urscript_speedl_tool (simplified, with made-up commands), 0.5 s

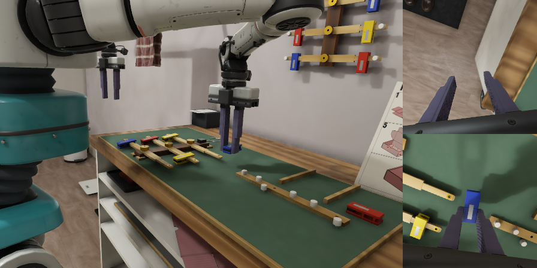R 86 210 733, 0 100 0, 77 0 -63, 24. L -391 139 1223, 1 100 0, 91 0 -42, 54. Base. Camera 279, 1 23 97, 100 -4 0

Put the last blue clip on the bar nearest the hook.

right: speedl(in_tool([-0.028, -0.033, 0.004, -0.01, 0.01, 0.42]), a=5)
right: rq_move(220)
left: speedl(in_tool([0.000, 0.000, 0.000, 0.00, 0.00, 0.00]), a=5)
left: rq_move(146)
set_base([0.000, 0.000, 0.000])
